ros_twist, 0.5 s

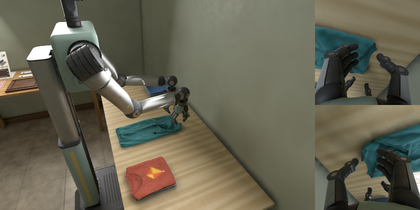R 595 -69 81, 0 7 -100, -98 17 1, 44, tips 0 -32 145, 23 30 147, 0 30 147, -23 30 147. L 592 75 81, 0 -6 -100, 98 18 -2, 45, tips 0 32 145, 23 -30 147, 0 -30 147, -23 -30 147. Base. Camera 104 -942 897, 29 77 -57, 94 -35 0

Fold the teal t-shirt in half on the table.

right_twist: {linear: {x: -0.002, y: -0.002, z: -0.042}, angular: {x: 0.00, y: 0.00, z: 0.00}}
right_gripper: {position: 0.044}
right_thumb: {thumb_x: 0.000, thumb_y: 0.000, thumb_z: 0.000}
right_index: {index_x: 0.000, index_y: 0.000, index_z: 0.000}
right_middle: {middle_x: 0.000, middle_y: 0.000, middle_z: 0.000}
right_ring: {ring_x: 0.000, ring_y: 0.000, ring_z: 0.000}
left_twist: {linear: {x: 0.013, y: 0.001, z: -0.043}, angular: {x: -0.01, y: 0.02, z: -0.02}}
left_gripper: {position: 0.045}
left_thumb: {thumb_x: 0.000, thumb_y: 0.000, thumb_z: 0.000}
left_index: {index_x: 0.000, index_y: 0.000, index_z: 0.000}
left_middle: {middle_x: 0.000, middle_y: 0.000, middle_z: 0.000}
left_ring: {ring_x: 0.000, ring_y: 0.000, ring_z: 0.000}
cmd_vel: {linear: {x: 0.000, y: 0.000}, angular: {z: 0.000}}
